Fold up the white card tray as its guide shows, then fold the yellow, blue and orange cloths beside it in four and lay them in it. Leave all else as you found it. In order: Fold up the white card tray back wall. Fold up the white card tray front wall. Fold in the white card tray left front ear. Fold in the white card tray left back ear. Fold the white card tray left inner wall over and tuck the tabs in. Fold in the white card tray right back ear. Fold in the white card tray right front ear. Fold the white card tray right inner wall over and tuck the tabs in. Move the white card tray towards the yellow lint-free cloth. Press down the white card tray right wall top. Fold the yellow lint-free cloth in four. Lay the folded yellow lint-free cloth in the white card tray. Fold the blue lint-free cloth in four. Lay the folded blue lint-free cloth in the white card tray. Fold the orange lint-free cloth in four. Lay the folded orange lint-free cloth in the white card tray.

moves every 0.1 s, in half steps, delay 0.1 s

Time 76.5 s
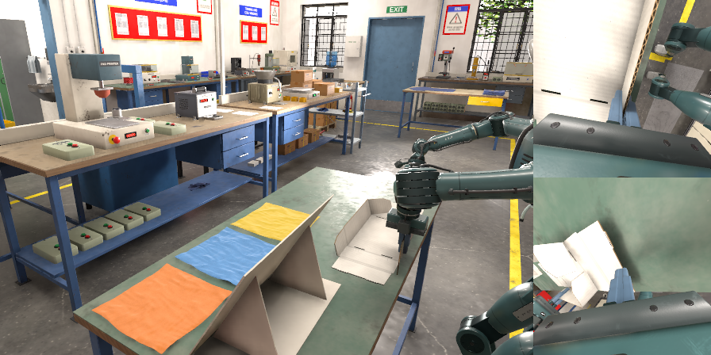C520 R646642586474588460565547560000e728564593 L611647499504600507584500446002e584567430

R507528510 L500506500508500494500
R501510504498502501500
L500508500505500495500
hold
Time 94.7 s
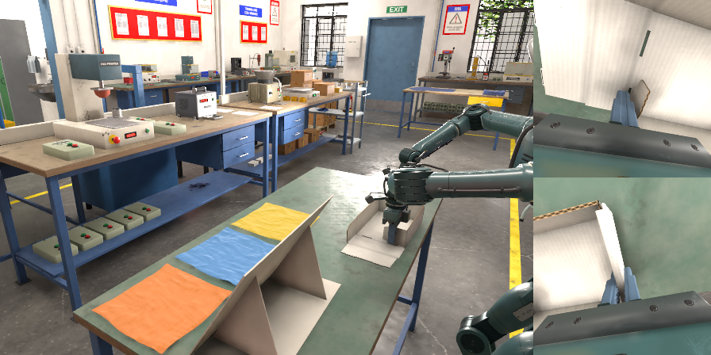C520 R636648574500600500555500584009e700557591 L608650518500600500555500584000e590573449

L523500527
L527500522
L528500518e510496522
L530500513
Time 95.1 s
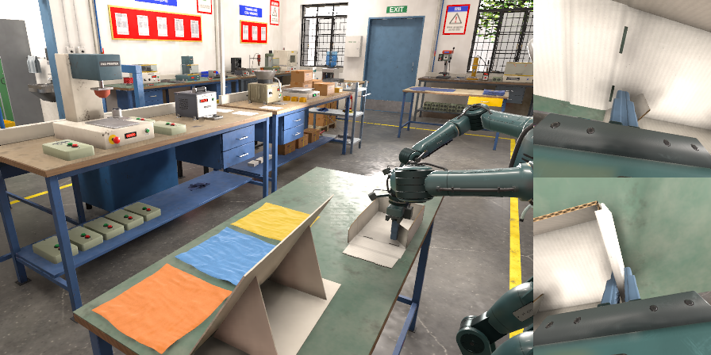C520 R636648573500600500554500584009e700557591 L612650523500600500555500584000e593574454

L529500508
L526500505
L516500502
L510500501
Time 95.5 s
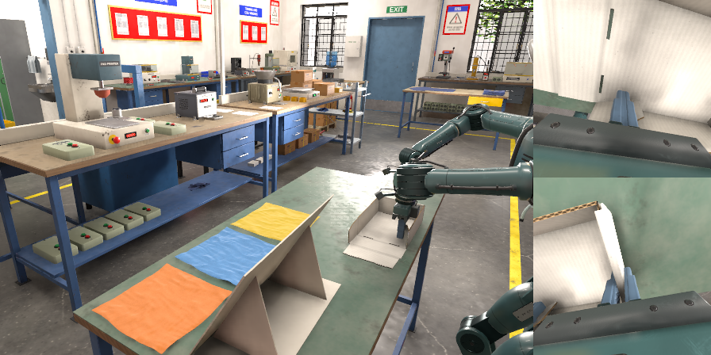C520 R636648573500600500554500584009e700557591 L618650525500600500555500584000e595574458

hold
L498500499
L480500498
L460500495
